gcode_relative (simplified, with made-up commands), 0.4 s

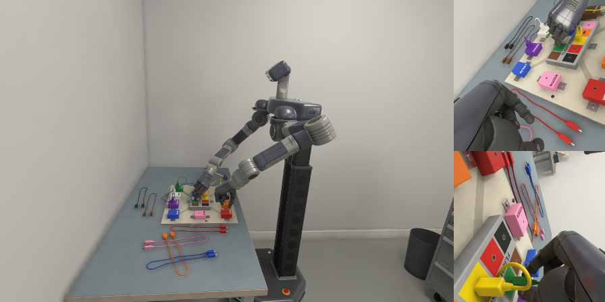R 489 95 864, 60 12 -79, -2 99 14, 0, tips 14 36 125, 16 58 126, 6 45 63, -10 43 56, -22 42 51. L 360 371 964, -8 -12 -99, -82 58 0, 11, tips 15 -28 125, 15 -65 125, 6 -44 74, -10 -40 66, -21 -39 59. Base. Camera 499 1340 1485, -13 -95 -27, -99 12 5

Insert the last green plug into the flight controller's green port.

T1 G91 G1 X-0.1 Y-0.8 Z-2.1 A0.5 B-0.2 C0.3 S0.0
T1 M100 (thumb) -0.7 -2.5 0.9
T1 M100 (index) -0.7 2.8 1.1
T2 G91 G1 X0.0 Y0.0 Z0.0 A0.0 B0.0 C0.0 S11.5
